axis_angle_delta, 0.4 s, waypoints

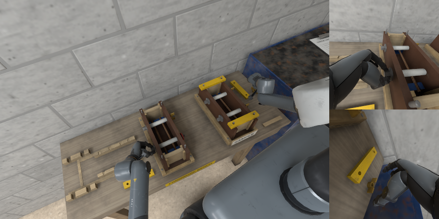R 484 -616 49, -4 -54 -84, 98 -19 8, 59, tips 17 -5 123, 28 97 125, 6 43 74, -13 40 67. L 476 126 85, -10 -64 -76, -99 -1 13, 6, tips 17 -29 123, 24 -58 125, 6 -45 63, -14 -43 57. Base. Camera 99 185 931, 52 -23 -82, -53 -84 -10

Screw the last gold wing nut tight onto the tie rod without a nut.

right position: 0.0 0.0 -0.4; rotation: 0.66 -0.75 -0.02 0.2; gripper: 5.1; thumb: 0.0 0.6 0.0; index: 0.0 -0.4 0.0; middle: 0.0 0.0 0.0; ring: 0.0 0.0 0.0
left position: 0.0 0.0 -0.1; gripper: 0.0; thumb: 0.3 -1.6 -0.5; index: -0.1 1.4 -0.6; middle: 0.0 0.0 0.0; ring: 0.0 0.0 0.0
base: 0.0 0.0 0.0
